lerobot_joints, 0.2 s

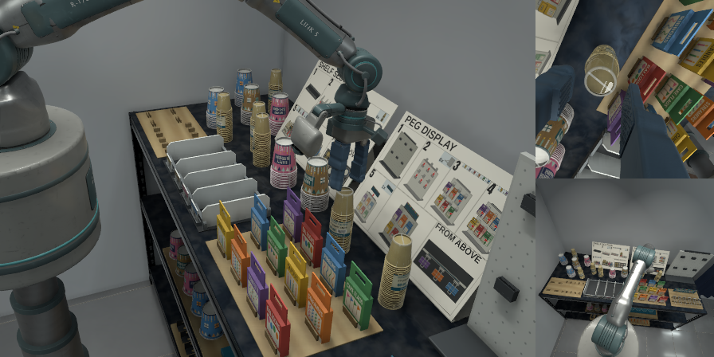R joints 20 61 67 -5 57 -123, 659 -248 186, -11 -4 -99, -96 -26 12, 52. Torso joints 368. Base. Camera 149 -1048 746, 34 79 -51, 92 -38 2
{"j1.pos": 20.0, "j2.pos": 60.7, "j3.pos": 67.2, "j4.pos": -4.9, "j5.pos": 57.3, "j6.pos": -122.6, "grip.pos": 58, "t1.pos": 367.8, "forward.pos": 0.0, "left.pos": 0.0, "turn_left.pos": 0.0}

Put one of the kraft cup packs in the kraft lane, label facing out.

{"j1.pos": 20.0, "j2.pos": 61.6, "j3.pos": 66.5, "j4.pos": -4.9, "j5.pos": 57.1, "j6.pos": -122.6, "grip.pos": 58, "t1.pos": 367.7, "forward.pos": 0.0, "left.pos": 0.0, "turn_left.pos": 0.0}
